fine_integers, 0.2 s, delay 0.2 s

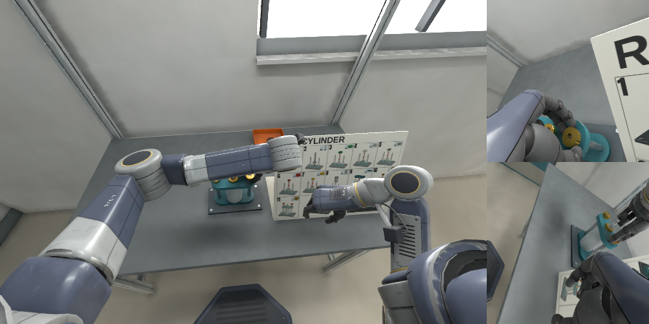R 312 -241 132, 0 0 -100, 34 94 0, 27, tips 15 18 124, 15 76 125, 6 44 74, -10 40 66, -22 39 60. L 465 -61 152, 0 -1 -100, -80 -60 0, 25, tips 15 -26 124, 24 -66 125, 6 -66 125, -10 -41 66, -21 -39 59. Base. Head -5 50. Camera 110 -8 649, 64 -5 -77, -9 -100 0
31183,-24134,13170,-5371,-30914,16,2727,1481,1771,12411,1460,7631,12516,640,4366,7391,-1017,4041,6622,-2175,3933,5993,46522,-6059,15189,28008,-14103,56,2497,1515,-2567,12415,2357,-6557,12522,642,-6571,12539,-1017,-4058,6613,-2126,-3939,5912,0,0,0,-857,8716

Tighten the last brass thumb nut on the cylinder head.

31178,-24116,13199,-5368,-30916,22,2689,1487,1764,12412,1449,7643,12516,640,4376,7355,-1018,4040,6625,-2126,3857,5965,46488,-6003,15304,28114,-14032,-3,688,1607,-3653,12203,2273,-5978,12406,643,-6025,12312,-1017,-4059,6413,-2126,-3939,5713,-3,4,-2,-849,8713
